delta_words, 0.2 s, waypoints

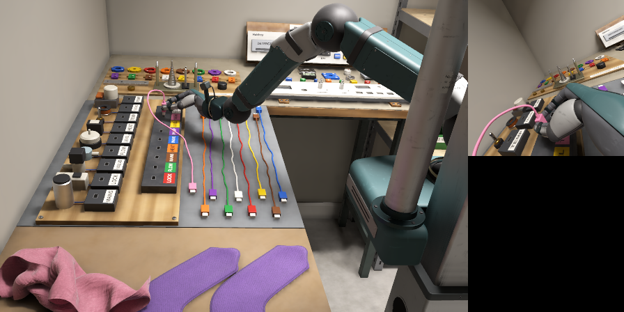R -163 539 1230, -95 32 1, 0 -2 100, 5, tips 16 32 124, 15 61 126, 7 44 64. Base. Camera 608, 3 49 87, 100 -6 0

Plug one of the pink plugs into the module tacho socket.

R left 2 up 1 away 1 tipaway 0 close 5t500507498i501493498m500500500 B501500500
